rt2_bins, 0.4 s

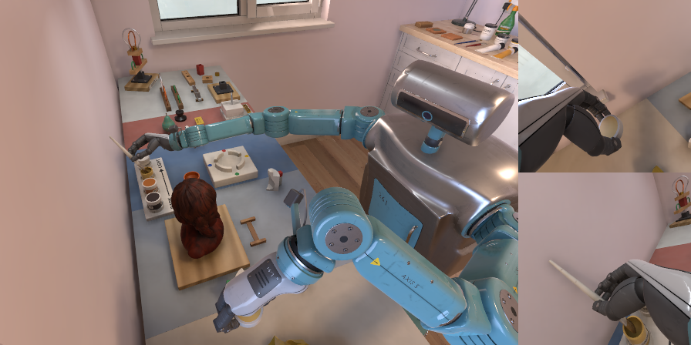R 862 -484 135, 89 31 -34, 34 -94 0, 6, tips 16 34 124, 25 55 126, 6 56 125. L 709 192 288, 1 -11 -99, -99 -12 0, 41, tips 15 -17 124, 23 -73 125, 6 -73 125. Base. Camera 782 387 759, -30 -69 -66, -93 38 2

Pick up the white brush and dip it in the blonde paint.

0 129 128 133 128 128 128 255 128 128 128 128 128 128 128 128 128 128 128 128 128 128 128 187 128 128 128 128 128 128 128 128 128 128 128 128
